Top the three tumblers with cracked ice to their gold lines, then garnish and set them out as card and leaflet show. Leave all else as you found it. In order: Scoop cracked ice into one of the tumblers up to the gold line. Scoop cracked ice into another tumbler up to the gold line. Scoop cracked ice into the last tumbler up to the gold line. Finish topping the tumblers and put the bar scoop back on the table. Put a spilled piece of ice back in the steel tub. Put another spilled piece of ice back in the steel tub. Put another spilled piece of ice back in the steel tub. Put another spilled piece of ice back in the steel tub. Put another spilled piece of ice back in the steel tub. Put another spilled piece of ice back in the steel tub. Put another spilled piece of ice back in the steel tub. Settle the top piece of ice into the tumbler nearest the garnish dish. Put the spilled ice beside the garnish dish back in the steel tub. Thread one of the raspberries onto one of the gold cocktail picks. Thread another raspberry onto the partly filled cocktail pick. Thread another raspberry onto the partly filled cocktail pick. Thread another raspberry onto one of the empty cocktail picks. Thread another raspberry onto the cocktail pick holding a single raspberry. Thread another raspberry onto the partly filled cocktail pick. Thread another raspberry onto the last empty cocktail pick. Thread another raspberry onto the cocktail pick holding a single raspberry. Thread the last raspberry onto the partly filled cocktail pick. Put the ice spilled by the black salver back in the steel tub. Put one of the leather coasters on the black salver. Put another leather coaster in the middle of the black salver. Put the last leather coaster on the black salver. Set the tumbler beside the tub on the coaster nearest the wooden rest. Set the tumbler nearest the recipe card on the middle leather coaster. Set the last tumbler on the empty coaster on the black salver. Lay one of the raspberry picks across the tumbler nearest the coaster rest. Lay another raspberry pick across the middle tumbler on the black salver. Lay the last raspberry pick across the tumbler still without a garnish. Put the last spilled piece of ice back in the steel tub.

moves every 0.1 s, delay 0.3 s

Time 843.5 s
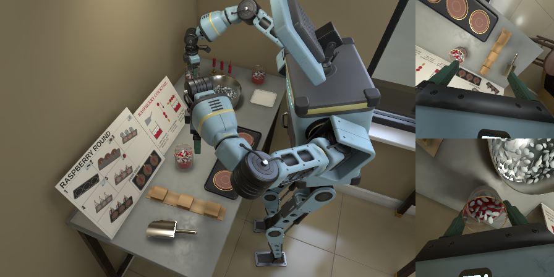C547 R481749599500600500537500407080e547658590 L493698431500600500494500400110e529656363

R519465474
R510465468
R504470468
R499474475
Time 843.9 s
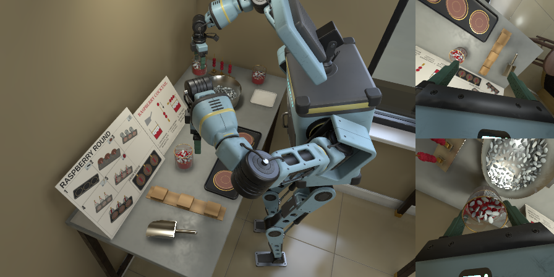C547 R490734597500600500537500407080e560646594 L493698431500600500494500400110e530655363

R498482484499500500500
R499492493
hold
R500499500
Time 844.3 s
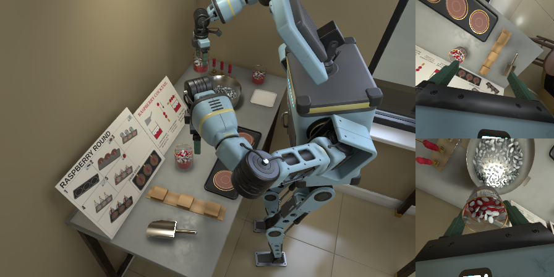C547 R492720584500600500537500407080e565636591 L493699430500600500494500400110e530655363

hold
hold
hold
hold
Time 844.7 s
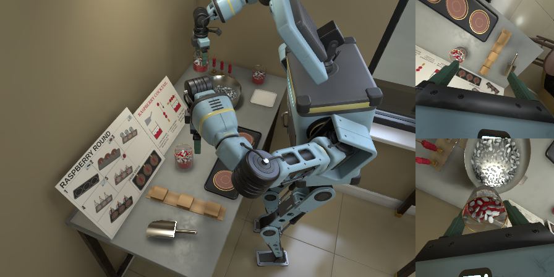C547 R492718583500600500537500407080e565635590 L493698431500600500494500400110e530655363

B497504504
B491510512
R501497497 B485517520
B479523527
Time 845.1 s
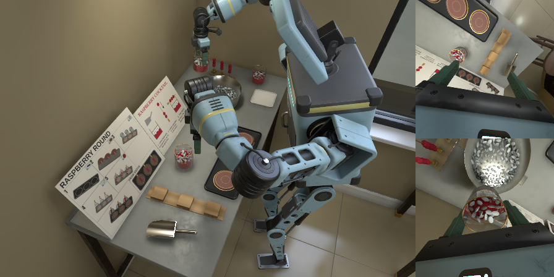C547 R492719583500600500537500407080e565635590 L493698430500600500494500400110e530655363

B475527532
B472530536
B471531538
B471531537
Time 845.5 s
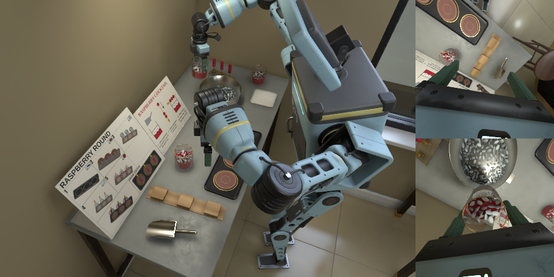C547 R491718566500600500543500410080e563635580 L503698414500600500501500400110e542655352

B473530535
B476527532
B480522527
B485516519
